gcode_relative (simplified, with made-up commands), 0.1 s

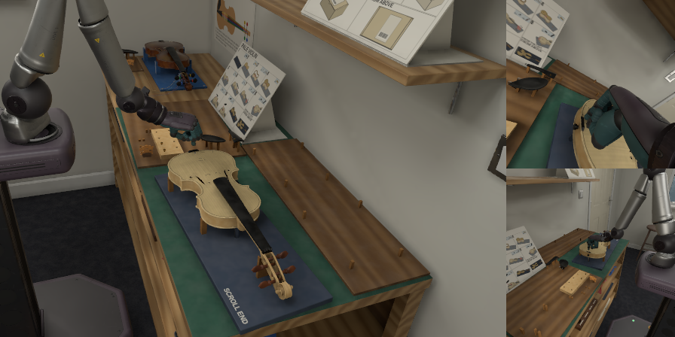R 491 -38 130, 33 1 -94, 92 -20 32, 0, tips 21 45 81, 17 48 125, 6 44 74, -10 40 66, -23 39 60. Base. Camera 150 -1195 775, 37 77 -52, 92 -39 8

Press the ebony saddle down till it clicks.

G91 G1 X0.2 Y-0.7 Z-0.2 A0.0 B0.1 C3.3 S0.0
